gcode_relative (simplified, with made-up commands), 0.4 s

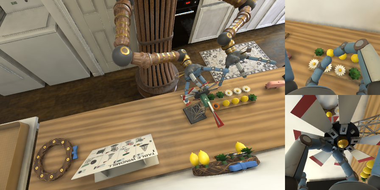R 730 94 1063, 98 19 -4, -17 73 -66, 7, tips 0 -13 163, 139 0 162, 0 13 164, -140 0 162. L 686 394 1009, 90 22 -38, 43 -62 65, 13, tips 0 16 163, 146 0 158, 0 -16 163, -146 0 158. Base. Camera 1043 -287 1754, -47 2 -88, 20 97 -9

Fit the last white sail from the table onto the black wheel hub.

T1 G91 G1 X-0.3 Y5.3 Z-7.6 A-16.4 B-0.5 C0.5 S0.0
T2 G91 G1 X0.0 Y0.0 Z0.0 A0.0 B0.0 C0.0 S13.6
